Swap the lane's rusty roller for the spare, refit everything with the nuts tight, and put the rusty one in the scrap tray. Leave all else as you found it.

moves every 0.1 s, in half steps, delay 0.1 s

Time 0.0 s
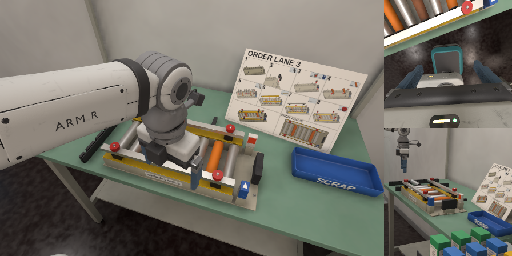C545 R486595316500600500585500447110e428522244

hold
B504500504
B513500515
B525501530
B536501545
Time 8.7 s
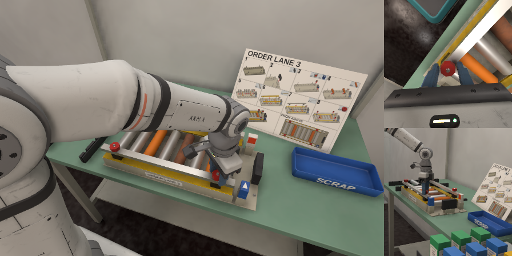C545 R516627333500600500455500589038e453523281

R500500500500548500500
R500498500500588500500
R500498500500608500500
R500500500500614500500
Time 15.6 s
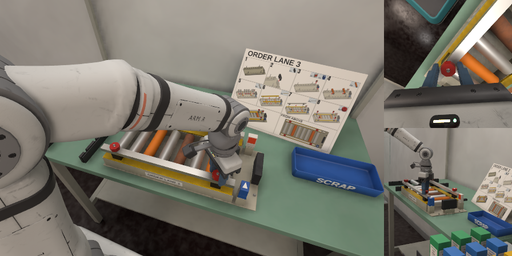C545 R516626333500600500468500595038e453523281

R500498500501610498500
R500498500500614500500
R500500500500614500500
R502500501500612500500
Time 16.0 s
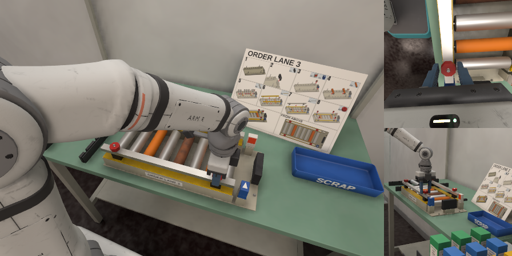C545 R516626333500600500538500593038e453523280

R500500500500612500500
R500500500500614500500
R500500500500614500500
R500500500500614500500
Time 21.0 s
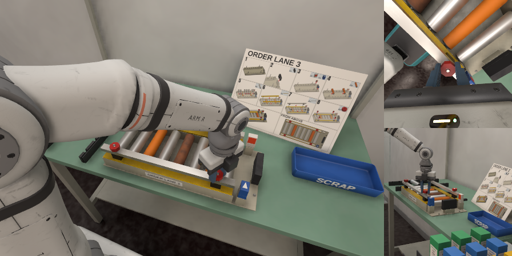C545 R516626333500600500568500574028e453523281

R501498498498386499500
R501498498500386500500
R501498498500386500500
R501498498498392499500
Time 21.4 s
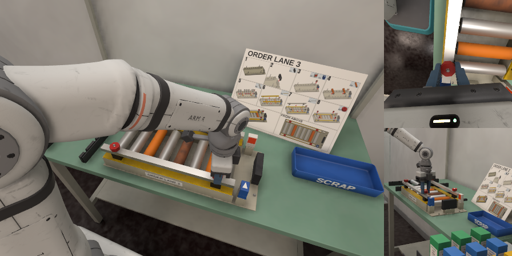C545 R516626333500600500501500600028e453523281

R501498498498424499500
R501498498500460500510
hold
hold
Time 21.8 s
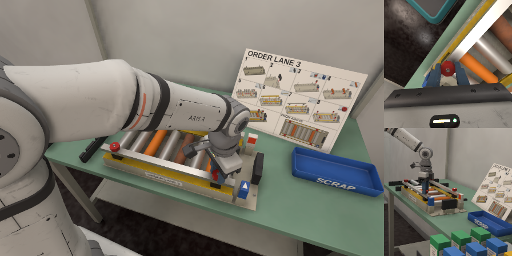C545 R516626333500600500455500590036e453523281

R500500500
R499502502500508500500
R500500500500546500500
R500500500500588500500
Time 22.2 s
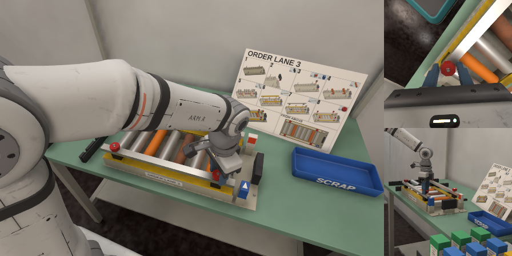C545 R516626333500600500468500595038e453523281

R500500500500608500500
R500500500500612500500
R498500499500614500500
R498500499500614500500
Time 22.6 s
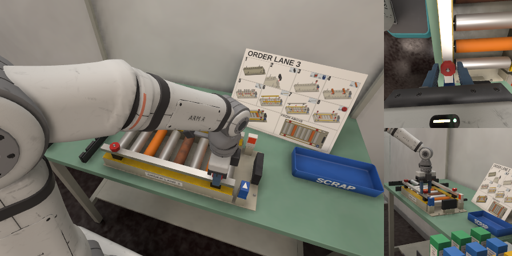C545 R516626333500600500537500593038e453523281

R500500500500614500500
R502498501500614500500
R500498500500614500500
R500500500500614500500
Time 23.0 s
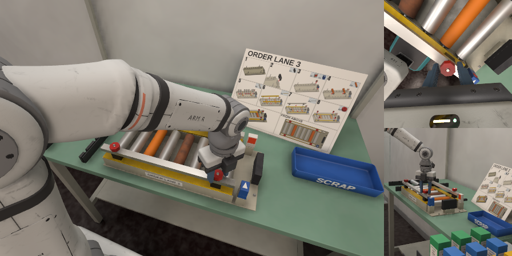C545 R516626333500600500597500525038e453523280

R500500500500614500500
R500500500500614500500
R500500500500614500500
R500500500500612500500
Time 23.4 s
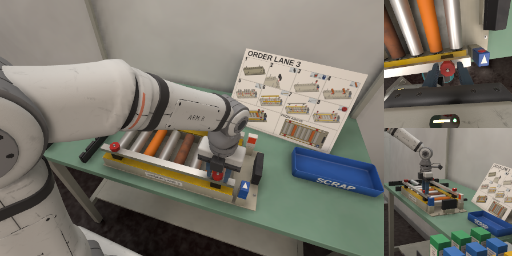C545 R516626333501600500589500454038e453523280

R500500500502612501500
R500500500502614501500
R500500500500614500500
R500500500500614500500
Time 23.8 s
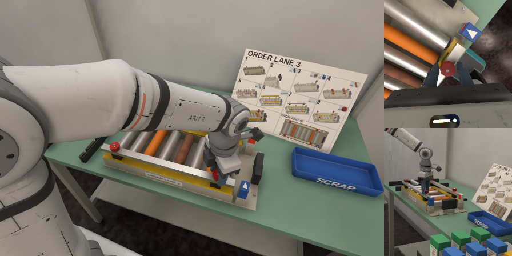C545 R516626333500600500515500401038e453523281

R500498500500614500500
R498498499500614500500
R500500500500614500500
R500500500500614500500
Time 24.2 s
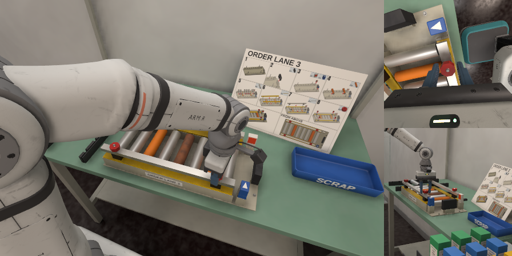C545 R516626333500600500445500416038e453523281

R500500500501614498500
R500500500501612498500
R500500500500612500500
R500500500500608500500
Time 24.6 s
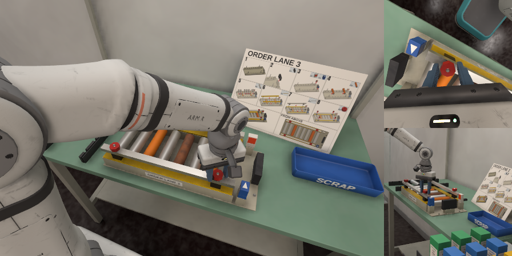C545 R516626333500600500400500494038e453523281

R500500500500576500500
R498498499500538500461
R500500500500516500500
hold
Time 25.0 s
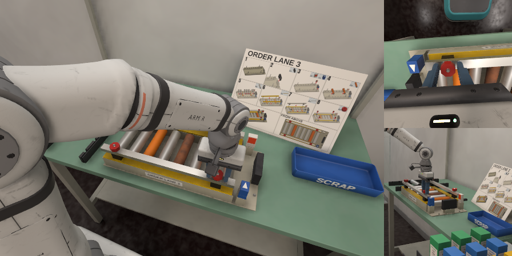C545 R516626333500600500405500531037e453523281

R500500500
hold
hold
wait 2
R500498500500454500500
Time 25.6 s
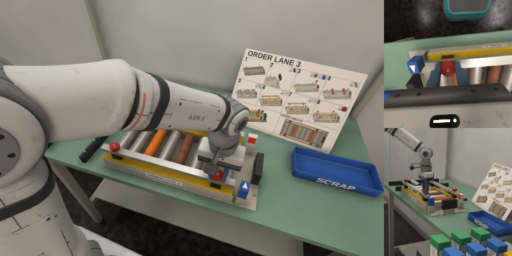C545 R516626333500600500405500532028e453523281

R500498500500408500500
R500498500500388500500
R500498500500386500500
R500498500500386500500
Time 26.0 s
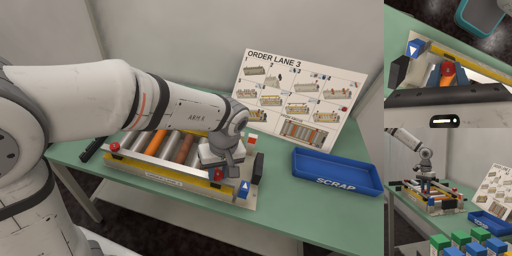C545 R516626333500600500409500459028e453523280

R500498500500386500500
R500498500500386500500
R500498500500386500500
R500498500500386500500
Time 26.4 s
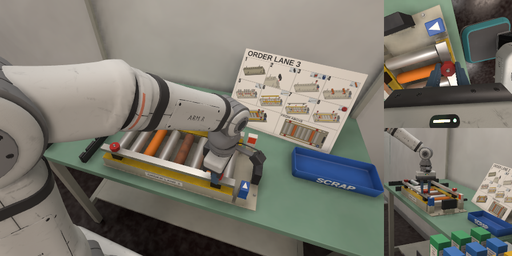C545 R516626333500600500469501405028e453523280

R500498500500386500500
R500498500498386499500
R498498499498386499500
R498498499500386500500
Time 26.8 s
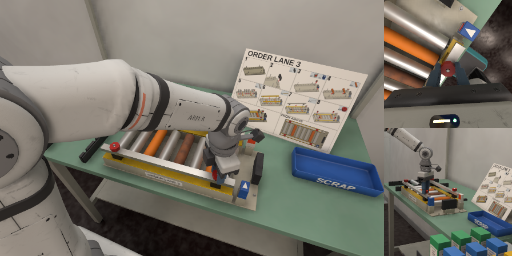C545 R516626333500600501540500408028e453523280

R498498499498386499500
R499498497498386499500
R499498497498386499500
R501498498498386499500
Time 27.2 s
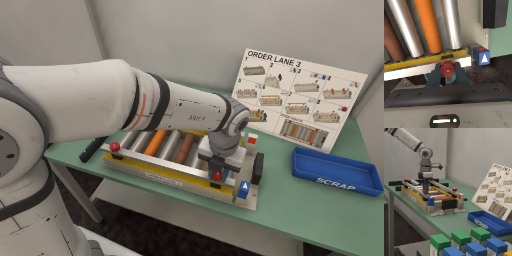C545 R516626333500600501595500468028e453523280

R501498498498386499500
R501498498498386499500
R501498498498386499500
R501498498500386500500
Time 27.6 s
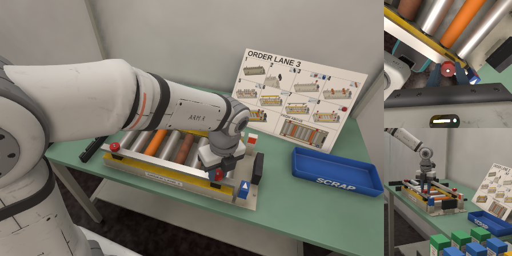C545 R516626333500600500587500549028e453523281

R501498498500386500500
R501498498499386497500
R501498498501386498500
R501498498500386500500
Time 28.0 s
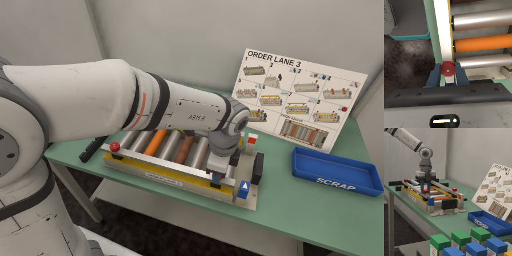C545 R516626333500600500512500599028e453523281

R501498498500392500500
R501498498500424500500
R501498498500460500510
hold
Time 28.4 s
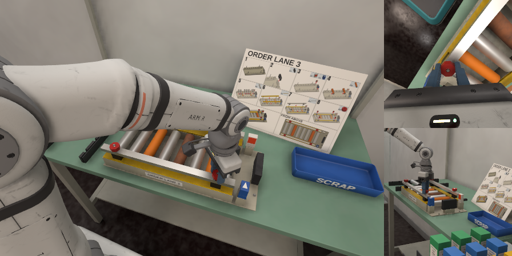C545 R516626333500600500458500591028e453523281

hold
R500500500500500500500
R499500502500506500500
R500500500500542500500
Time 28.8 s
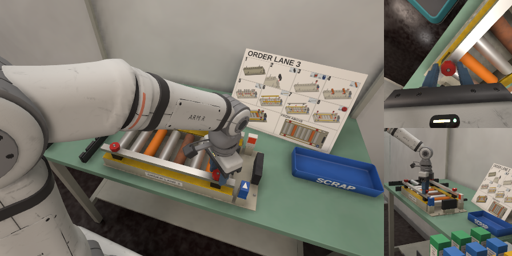C545 R516626333500600500457500590038e453523280

R500500500500582500500
R500500500500602500500
R500500500500606500500
R500500500500606500500
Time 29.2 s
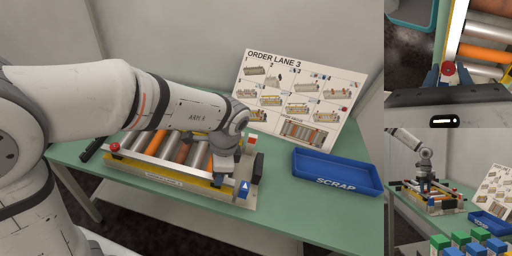C545 R516626333500600500522500597038e453523280

R500500500500604500500
R500500500500604500500
R500500500500606500500
R500500500500606500500
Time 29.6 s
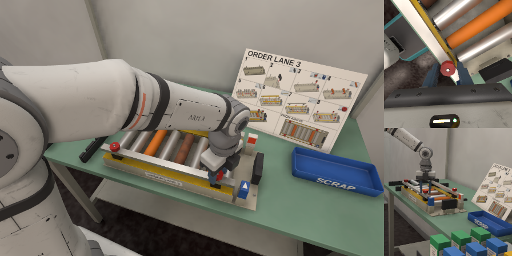C545 R516626333500600500584500554038e453523280

R500500500500606500500
R500500500500604500500
R500500500500604500500
R498498499500606500500
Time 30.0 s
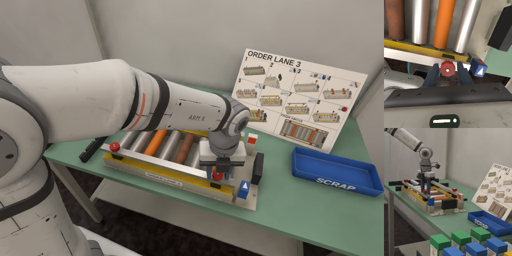C545 R516626333500600500600500490038e453523280

R498498499500606500500
R500500500500604500500
R502500501500604500500
R500500500500606500500
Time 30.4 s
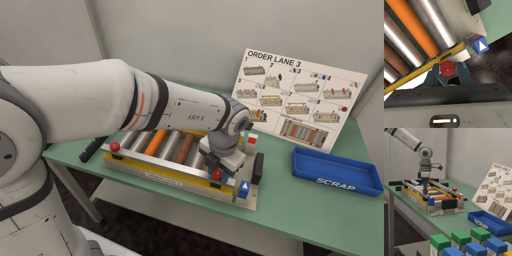C545 R516626333500600500564500423038e452523280

R498500499500606500500
R500500500502604501500
R500500500502604501500
R500500500500606500500
